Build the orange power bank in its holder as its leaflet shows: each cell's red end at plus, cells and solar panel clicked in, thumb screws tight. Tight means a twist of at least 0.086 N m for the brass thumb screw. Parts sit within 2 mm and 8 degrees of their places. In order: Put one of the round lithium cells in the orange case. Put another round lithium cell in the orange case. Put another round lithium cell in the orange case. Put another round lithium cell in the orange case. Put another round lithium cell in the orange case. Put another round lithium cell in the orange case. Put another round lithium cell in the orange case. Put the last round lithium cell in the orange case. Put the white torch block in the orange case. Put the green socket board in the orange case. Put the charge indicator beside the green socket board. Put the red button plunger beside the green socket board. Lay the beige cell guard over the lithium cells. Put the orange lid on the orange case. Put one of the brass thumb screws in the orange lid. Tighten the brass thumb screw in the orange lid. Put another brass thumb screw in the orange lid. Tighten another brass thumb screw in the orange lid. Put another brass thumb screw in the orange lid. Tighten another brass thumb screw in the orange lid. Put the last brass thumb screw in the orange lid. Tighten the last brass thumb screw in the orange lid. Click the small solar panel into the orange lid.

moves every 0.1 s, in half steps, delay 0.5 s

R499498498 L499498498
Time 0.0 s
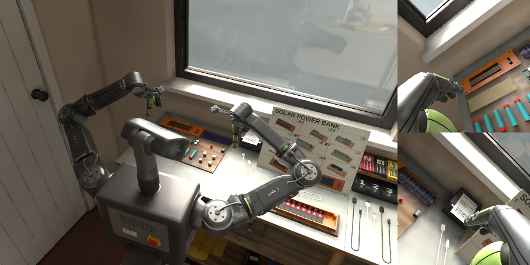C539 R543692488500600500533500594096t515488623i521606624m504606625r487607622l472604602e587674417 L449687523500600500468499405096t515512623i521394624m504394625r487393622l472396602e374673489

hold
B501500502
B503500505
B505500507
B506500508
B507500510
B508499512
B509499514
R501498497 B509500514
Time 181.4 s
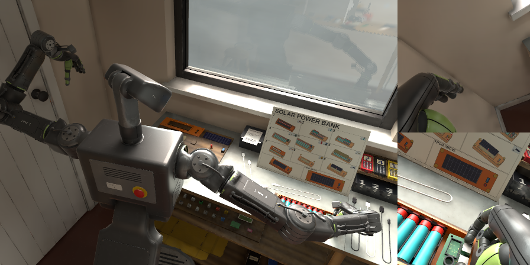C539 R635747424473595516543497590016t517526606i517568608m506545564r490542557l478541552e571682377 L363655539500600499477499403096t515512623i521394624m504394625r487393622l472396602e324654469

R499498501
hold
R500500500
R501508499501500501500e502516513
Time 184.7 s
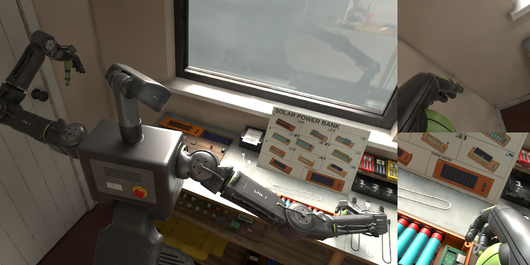C539 R635742424468593520543496590018t517523606i517570608m506544574r490540564l478540558e572684379 L363655539500600499477499403096t515512623i521394624m504394625r487393622l472396602e324654469

Rt501498504i499504505
Rt501489513i498515514
Rt502476517i498527516
Rt498469512i500529509
Rt498476504
Rt497488500i500508499
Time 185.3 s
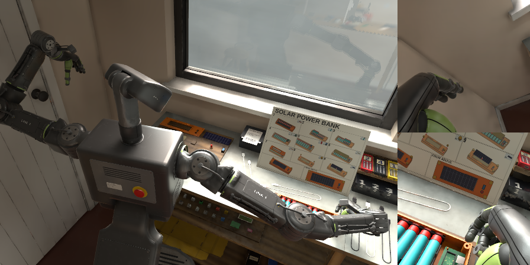C539 R635742424468593520543496590019t517523607i517571609m506544574r490540566l479539559e572684379 L363655539500600499477499403096t515512623i521394624m504394625r487393622l472396602e324654469

Rt499495499
hold
hold
R490478510t499506501i500495502
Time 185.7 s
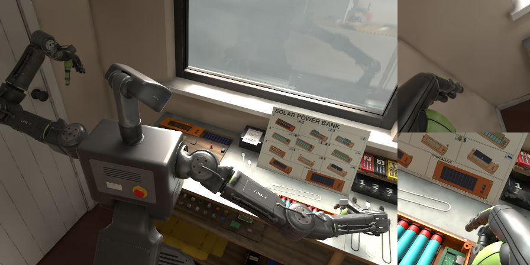C539 R635742424468593520543496590066t517493624i515603624m506544574r490540566l479539559e572684379 L363655539500600499477499403096t515512623i521394624m504394625r487393622l472396602e324654469

R479460521500500497500t499512502i500489502
R455464546497500494500t499513501i500489501
R433476569496500493500t500512500i500488500
R419486586497500492500t500510500i500490500
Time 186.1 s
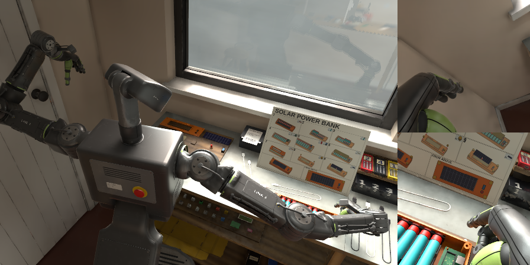C539 R635742424468593520543496590072t516488623i515606624m506544574r490540566l479539559e572684379 L363655539500600499477499403096t515512623i521394624m504394625r487393622l472396602e324654469

R412492593497500492500t500511500i500488500
R411498594496498493500t500512500i500488500
R409500596496498493500t500510500i500489500
R409500596497498492500t500509500i500488500
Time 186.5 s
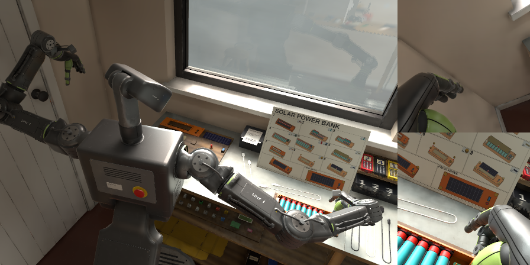C539 R627735432472594518543496590051t515502625i515592625m506544574r490540566l479539559e567682369 L363655539500600499477499403096t515512623i521394624m504394625r487393622l472396602e324654469

R411498594497500492500t500509500i500495500e523472520
R409498596497500492500t500507500i500494500e532476536
R411498594496500493500t501508498i501488498m500500499r500500499l500500499e539474549
R411498594496500493500t500502500i500497500m500500501r499500500l501500500
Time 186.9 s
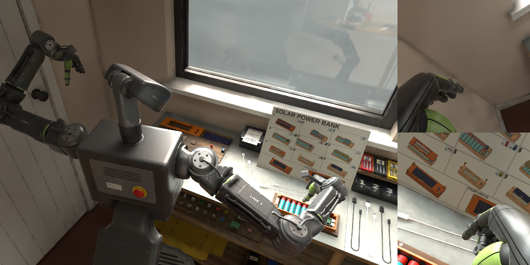C539 R608735452478597514542497590030t515515625i515578625m506544574r490540566l479539559e565678365 L363655539500600499477499403096t515512623i521394624m504394625r487393622l472396602e324654469

R412500593496500493500t501514497i501487497m500500499r500500499l500500499e550458589
R413500591497500492500t500498501i499504501m500500501r500500501l500500501e549454607
R409502593496500493500
R410500591496500493500
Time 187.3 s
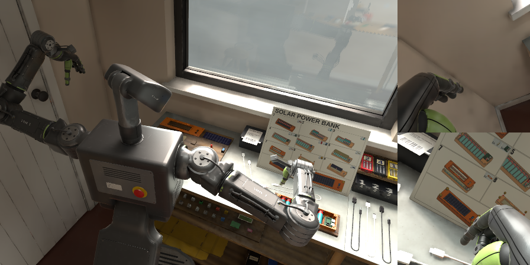C539 R589734472485598511542496591016t515525624i515568625m506544574r490540566l479539559e571672373 L363655539500600499477499403096t515512623i521394624m504394625r487393622l472396602e324654469

R412498590497500492500t500497500i500503500
R412498590497500492500
R413500589496500493500
R419506583496500493500
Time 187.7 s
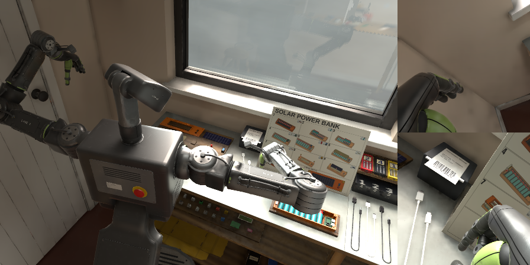C539 R570735492492599507541497591012t515528624i515566625m506543574r490540566l479539560e581663396 L363655539500600499477499403096t515512623i521394624m504394625r487393622l472396602e324654469

R430512571496500493500
R450520549497500494500
R469524529e477506555
R487516510501500499500
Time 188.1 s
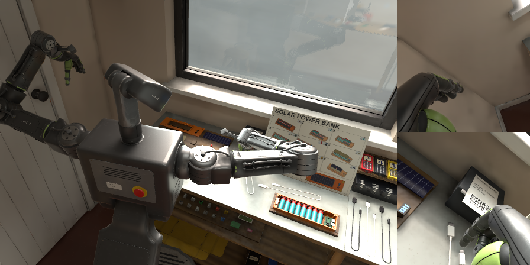C539 R551735512498600504541497591016t515525624i515568625m506544575r490540567l479539560e581659427 L363655540500600499477499403096t515512623i521394624m504394625r487393622l472396602e324654469

R499504501
hold
hold
hold
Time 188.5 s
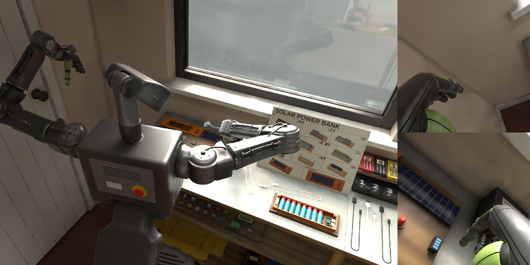C539 R539739524503600502541497591016t515525624i515568625m506544575r490540567l479539560e575660447 L362655540500600499477499403096t515512623i521394624m504394625r487393622l472396602e324654469

hold
R503498497
R504498496
R503496494
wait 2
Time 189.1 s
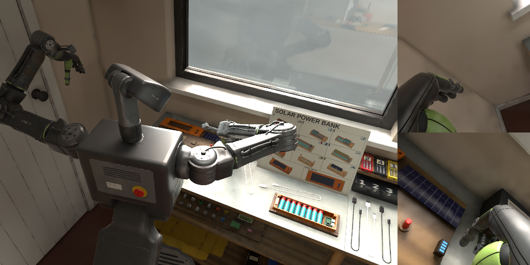C539 R539740524503600503541496591016t515525624i515569625m506544575r490540567l479539560e574661448 L362655540500600499477499403096t515512623i521394624m504394625r487393622l472396602e324655469

hold
R492510511
R480522523
R482528521
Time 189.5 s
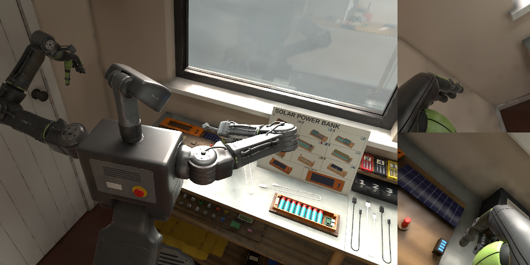C539 R539740523503600503540496591016t515525624i515568625m506544575r490540567l479539560e575660448 L362655540500600499477499403096t515512623i521394624m504394625r487393622l472396602e324655469

R487528513
R496516504
R499504499
hold
hold
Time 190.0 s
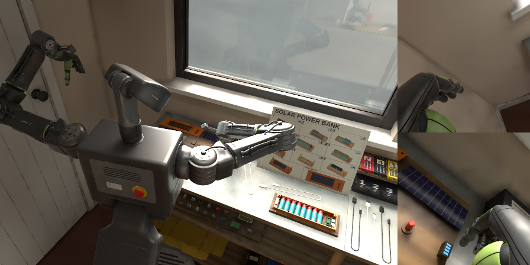C539 R537743527503600502540497591016t515525624i515569625m506544575r490540567l479539560e572663453 L362655540500600499477499403096t515512623i521394624m504394625r487393622l472396602e324655469

Rt500505500i500496500
hold
Rt500505500i500496500
Rt500504500i500495500
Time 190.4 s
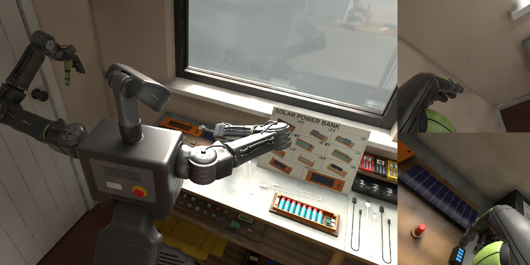C539 R536746528503600503540496591016t515525624i515569625m506544575r490540567l479539560e571664454 L362655540500600499477499403096t515512623i521394624m504394625r487393622l472396602e324655469

Rt500504500
Rt500501499i500498499r500500499
Rt501505498i501495498m500500498r500500498l500500498
Rt500508497i501492497m500500497r500500497l501500497
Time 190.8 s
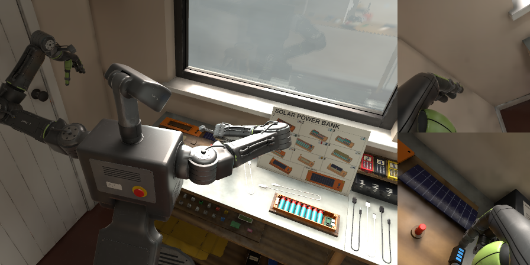C539 R536746528503600503540496591010t515529624i515565625m506543574r490540567l479539560e571664454 L362655540500600499477499403096t515512623i521394624m504394625r487393622l472396602e324655469

Ri501493498r500500497
Rm500500497r500500497l501501497
Rm500500497r500500497
Rm500500497r500500497l500500498
Rm500500497r500500497l500500498
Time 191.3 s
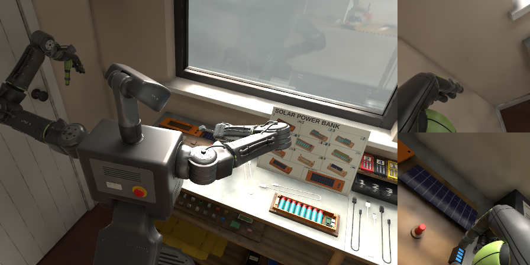C539 R536746528503600503540496591008t515530624i516563625m506544574r490540565l478539559e571664454 L362655540500600499477499403096t515512623i521394624m504394625r487393622l472396602e324655469

R501496499
R503478497t501507498m500500497r500501497l500501498
R507460493
R520446477m500500497r500501498l500501498e519468466 Le500500500
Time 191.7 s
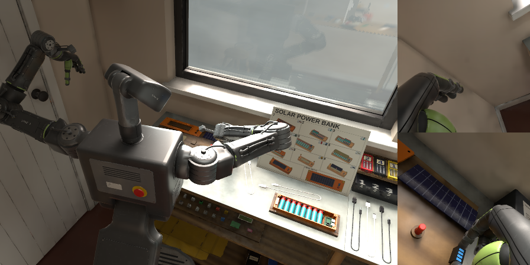C539 R536746528503600503540496591008t515531624i516563625m506544570r490540562l479540555e571664454 L362655540500600499477499403096t515512623i521394624m504394625r487393622l472396602e324655469

R539444457e529468439
R562464434t501507499m500501498r500501499e537482410
R580488416e540496382
R588496407
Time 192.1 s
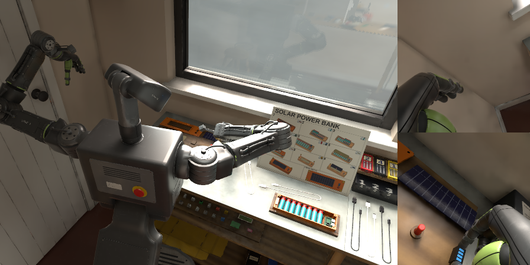C539 R536743528503600503541496591008t515531624i516563625m506544566r490540558l478540553e572662452 L362655540500600499477499403096t515512623i521394624m504394625r487393622l472396602e324655469

R587500406m500500499r499501499l500501499
R587496409500502500500
R587498409
R587498409
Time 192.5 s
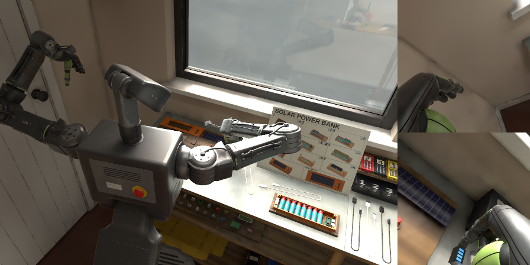C539 R546734517503600503541496591008t515530624i516563625m507544564r490541557l478541552e580658434 L362655540500600499477499403096t515512623i521394624m504394625r487393622l472396602e324654469

R587498409
R588498407500502500500e461524383
R587498409
R585498407
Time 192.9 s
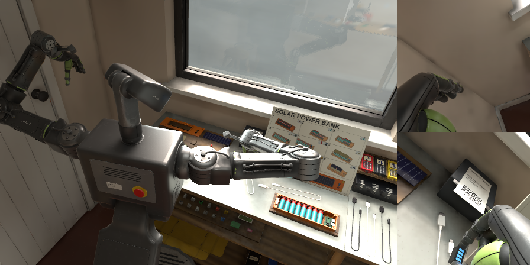C539 R565734497502600502541497591008t515530624i516563625m507545563r490542556l478542551e582662404 L363655540500600499477499403096t515512623i521394624m504394625r487393622l472396602e324654469

R587500409499502499500
R587498409e463500444
R587498409e466502452
R587498409e471506464
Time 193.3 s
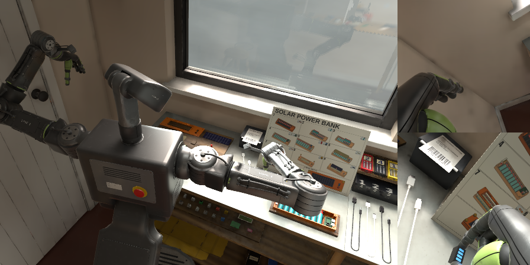C539 R584734477501600503542497591008t515530624i516563625m507545563r490542556l478542551e575667378 L363655539500600499477499403096t515512623i521394624m504394625r487393622l472396602e324654469

R588500407499500499500e477506472
R585500410499502499500e484518485
R582504413
R573518426
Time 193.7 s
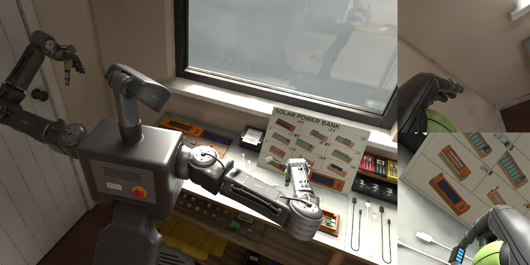C539 R603734457501600502543497590008t515530624i516563625m507545563r490542556l478542551e567667365 L363655539500600499477499403096t515512623i521394624m504394625r487393622l472396602e324654469

R557534439
R542534457499500499500
R527528473
R513516487
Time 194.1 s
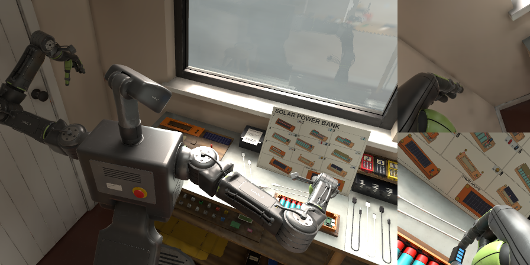C539 R621734437501600502544497590008t515530624i516563625m507545563r490542556l478542551e563670361 L363655539500600499477499403096t515512623i521394624m504394625r487393622l472396602e324654469

hold
hold
hold
hold
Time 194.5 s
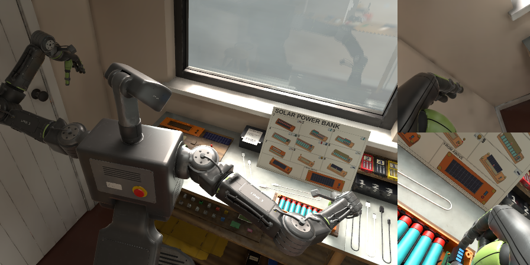C539 R633741426501600502544498590008t515530624i516563625m507545563r490542556l478542551e564675363 L363655539500600499477499403096t515512623i521394624m504394625r487393622l472396602e324654469

hold
R499498504
hold
hold
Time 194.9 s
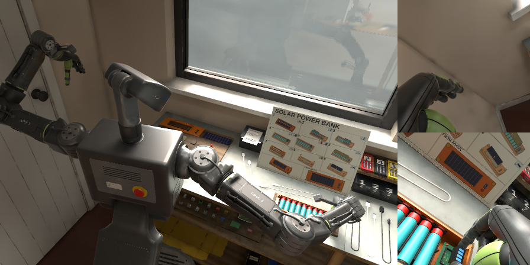C539 R634743424501600502544498590008t515530624i516563625m507545563r490542556l478542551e564675363 L363655539500600499477499403096t515512623i521394624m504394625r487393622l472396602e324654469

hold
R497506503497502503500
R496514504496502504500
R497516503
R500512503
hold
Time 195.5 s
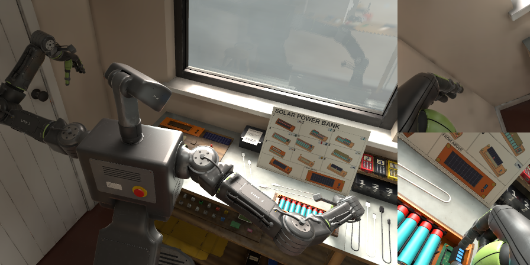C539 R634743425501600502544498590008t515530624i516563625m507545563r490542556l478542551e564675363 L363655539500600499477499403096t515512623i521394624m504394625r487393622l472396602e324654469

R499500501
hold
hold
R499498501t501506499i501495499r500501500
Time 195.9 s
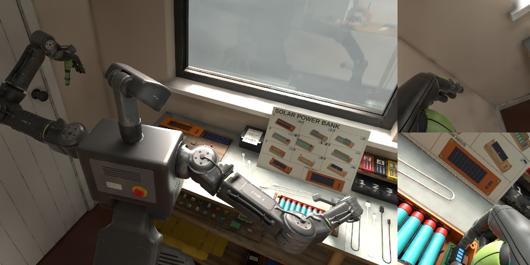C539 R633746425499600500544500590008t515530624i516563625m507545563r490542556l478542551e565675365 L363655539500600499477499403096t515512623i521394624m504394625r487393622l472396602e324654469

Rt500502500i500498500r500501500
Rt500499500i500501500r500499500
Rt500497500i500503500r500499500
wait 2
Rt500498500m500499504r500500503l500498503
Rm500498507r500499503l500499503
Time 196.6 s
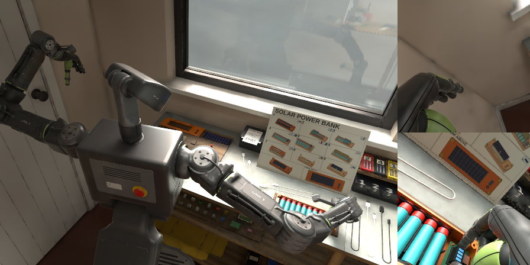C539 R633746425499600500544500590010t515530625i515564625m507545563r490543556l478542551e565675365 L363655539500600499477499403096t515512623i521394624m504394625r487393622l472396602e324654469

R499496501m500498507r500499507l501498506
R499486501i499501500m500500503l501500503
R499474501499500501500m500500502l500500503
R499470501m500500502r500500502l500500502
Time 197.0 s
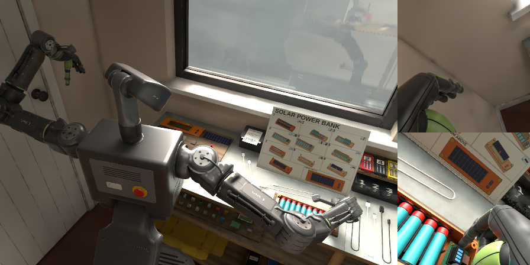C539 R633746425499600500544500590013t515527624i516567625m507544563r490542557l478542551e565675365 L363655539500600499477499403096t515512623i521394624m504394625r487393622l472396602e324654469

R499474501500500500500r500500502
R500484500m500500502r500500502
Rm500500502l501500501
hold
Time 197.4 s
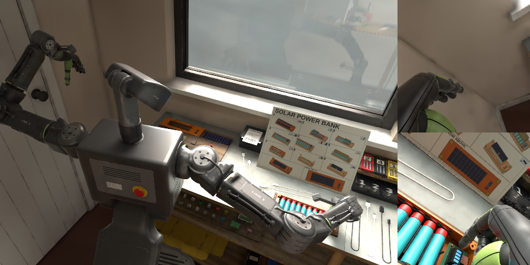C539 R633744425499600500545501590014t515526624i515568625m507543570r490541563l478540556e565674364 L363655539500600499477499403096t515512623i521394624m504394625r487393622l472396602e324654469

Rm500501502
R497496503t500505500i500495500l500499501
R489480511
R476466521500502500500t500501500i500499500
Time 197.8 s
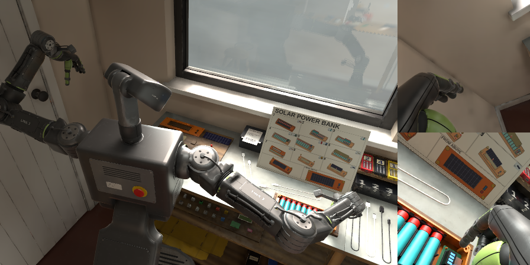C539 R633740425499600500545501590014t515526624i515568625m507542572r490541565l479540558e565673364 L363655539500600499477499403096t515512623i521394624m504394625r487393622l472396602e324654469

R454470544501506501500t501510497i502490497m499501499r500500499l500500499
R430482566503510500500t500500499i500499500m499500500r500499500l501500500e491476486
R415492582501512499500t501510497i502490497m500500499r500500499l501500499e497470492
R408498589501512499500t501516494i502484494m500500497r500500497l501500498e507472504
R403500590501512501500t502523491i504477490m500500497e514490517
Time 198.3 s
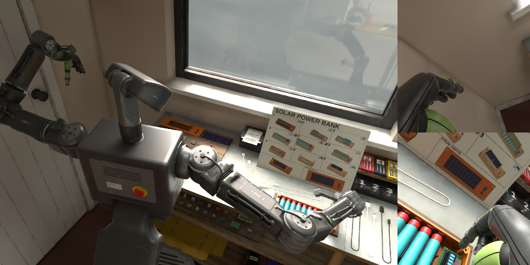C539 R632738427499600500545501589008t515530624i515564625m507543574r490541566l478539559e564671362 L363655539500600499477499403096t515512623i521394624m504394625r487393622l472396602e324654469

R406498590501512501500t502515494i503486494m500500497r500500497l501500497e522500527
R410500586501512501500t499489504i498511504m500500502r500500502l500500502e526514534
R409502587503512500500t499488504i497512504r500500502l500500502
R409498587501514499500i497511503m500500504
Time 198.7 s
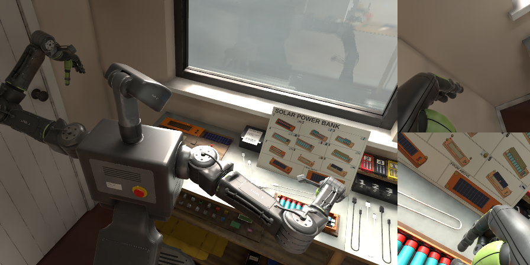C539 R617734440500600500551500586000t516536622i517557623m506543573r490540565l479539559e564665361 L363655539500600499477499403096t515512623i521394624m504394625r487393622l472396602e324655469

R408498589500514500500i498505501r500500502l500500502
R409500587500512500500l500500501
R410500586501512499500
R410500586501512499500
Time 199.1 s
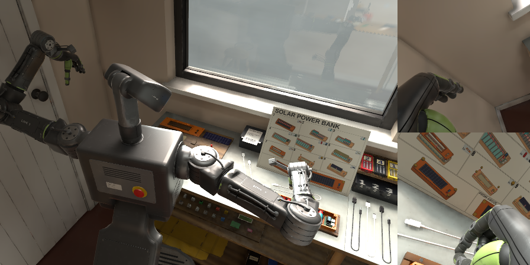C539 R596734459500600501559499581000t516539622i518555624m506543571r490540563l479539557e569667369 L363655539500600499477499403096t515512623i521394624m504394625r487393622l472396602e324655469

R409502584500514500500
R406500584501514501500
R408500586501512501500
R406500587500512500500t500501500
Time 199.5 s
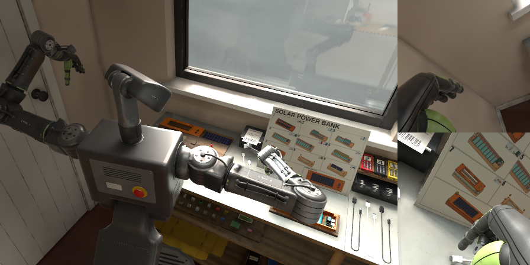C539 R576734478502600502566497575008t515530625i515563626m506543574r490540566l479539559e580664392 L363655539500600499477499403096t515512623i521394624m504394625r487393622l472396602e324654469

R406500584499512499500e452498658
R406498584500512500500e438498644
R409498584501512499500e429504629
R416502574501510499500e426510607
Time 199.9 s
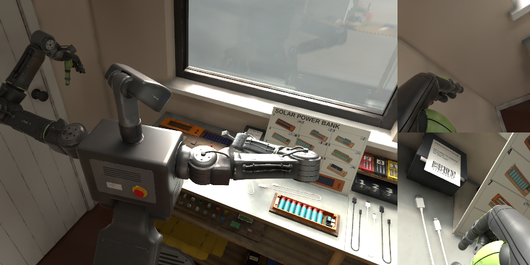C539 R557734497504600503573496568008t515530625i515563626m506543574r490540566l479539559e581661427 L363655540500600499477499403096t515512623i521394624m504394625r487393622l472396602e324654469

R426506564501510499500
R447516549
R468522530500504500500
R487516510
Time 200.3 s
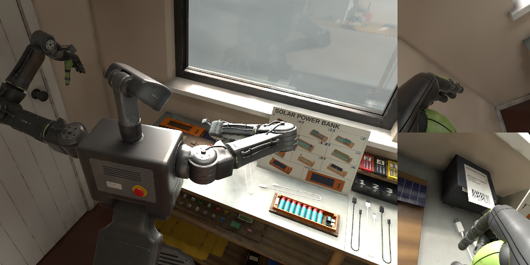C539 R536735516505600502579495561007t515531625i515563626m506543574r490540566l479539559e568661459 L363655540500600499477499403096t515512623i521394624m504394625r487393622l472396602e324655469

R499504501
hold
hold
R500498497
